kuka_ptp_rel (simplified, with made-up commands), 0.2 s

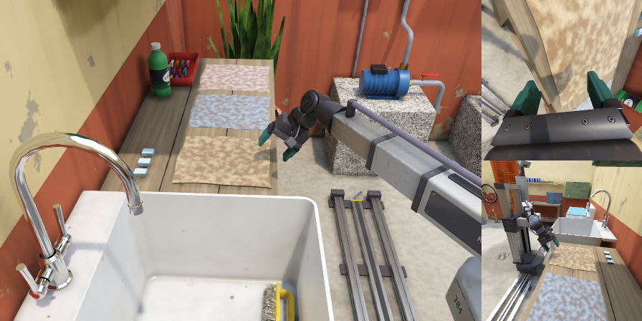R joints 57 126 123 30 -71 -151, 505 -549 855, 57 -1 -82, 82 -1 57, 80. Torso joints 535. Base. Camera 550 457 1559, 4 -80 -60, -100 -6 0

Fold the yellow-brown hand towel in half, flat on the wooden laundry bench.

SET_torso({t1 -20.6})
